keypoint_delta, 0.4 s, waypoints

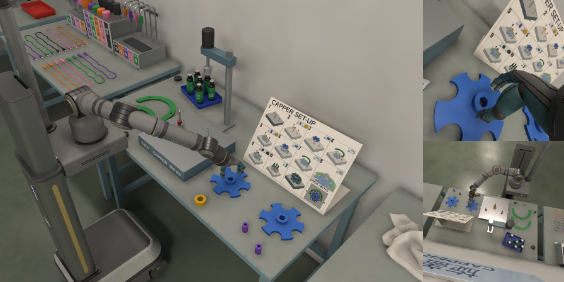R 90 1033 1053, 0 100 1, 92 0 39, 56, tips 13 5 104, 20 74 106, 6 74 105. Base. Camera 1082, 1 63 77, 100 -1 0

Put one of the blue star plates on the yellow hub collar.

R499507499505500501496500498t500500500i500499500m500499500 B500500500
